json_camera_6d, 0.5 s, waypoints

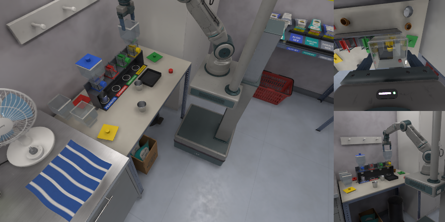R -237 -534 1142, 0 60 80, 46 -71 53, 92. Base. Camera 940, 0 -60 -80
{"arm": {"position": [-0.237, -0.534, 1.142], "rotation": [-0.886, -0.370, 0.279, 0.464, -0.709, 0.532], "gripper": 0.092}, "base": [0.000, 0.000, 0.000]}

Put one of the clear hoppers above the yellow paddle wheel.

{"arm": {"position": [-0.238, -0.531, 1.145], "rotation": [-0.886, -0.372, 0.275, 0.463, -0.708, 0.534], "gripper": 0.086}, "base": [0.000, 0.000, -0.001]}
